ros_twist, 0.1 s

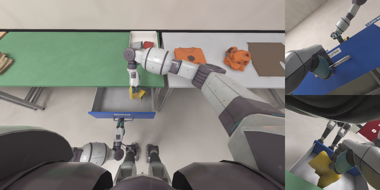R 494 48 867, -3 0 -100, -100 0 3, 0, tips 25 51 152, 28 73 155, 6 67 154. L 300 171 676, 93 -1 -37, -37 0 -93, 0, tips 21 -50 152, 26 -63 154, 7 -56 151. Base. Head 0 63. Camera 111 0 1514, 45 0 -89, 0 -100 0

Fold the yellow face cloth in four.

right_twist: {linear: {x: 0.050, y: 0.000, z: 0.002}, angular: {x: 0.00, y: 0.07, z: 0.00}}
right_gripper: {position: 0.000}
right_thumb: {thumb_x: 0.000, thumb_y: 0.000, thumb_z: 0.000}
right_index: {index_x: 0.000, index_y: 0.000, index_z: 0.000}
right_middle: {middle_x: 0.000, middle_y: 0.000, middle_z: 0.000}
left_twist: {linear: {x: 0.000, y: 0.000, z: 0.000}, angular: {x: 0.00, y: 0.00, z: 0.00}}
left_gripper: {position: 0.000}
left_thumb: {thumb_x: 0.000, thumb_y: 0.000, thumb_z: 0.000}
left_index: {index_x: 0.000, index_y: 0.000, index_z: 0.000}
left_middle: {middle_x: 0.000, middle_y: 0.000, middle_z: 0.000}
cmd_vel: {linear: {x: 0.000, y: 0.000}, angular: {z: 0.00}}
head: {pan: 0.00, tilt: 0.00}
